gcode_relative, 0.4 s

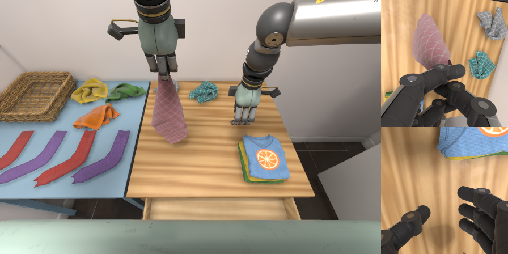R 495 -176 1002, 0 0 -100, -100 1 0, 35, tips 0 -27 145, 23 25 147, 0 25 146, -23 25 146. L 494 65 1194, 25 1 -97, 97 1 25, 0, tips 0 -5 141, 23 14 139, 0 -16 151, -23 14 139. Base. Head 0 54. Camera 128 -1 1445, 58 0 -82, 0 -100 0

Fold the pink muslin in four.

T1 G91 G1 X0.0 Y0.0 Z0.0 A0.0 B0.0 C0.0 S35.4
T2 G91 G1 X-0.6 Y1.4 Z0.2
